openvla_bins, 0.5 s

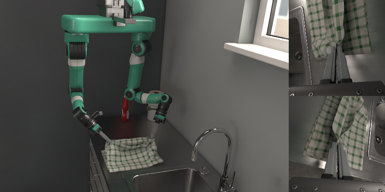R -205 262 1722, 63 69 36, 48 2 -88, 3. L 46 246 1800, -36 93 -8, -29 -3 96, 3. Base. Camera 927, 6 -94 -33

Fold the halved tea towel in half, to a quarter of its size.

118 144 159 123 103 120 0 118 143 160 132 147 129 0 128 128 128
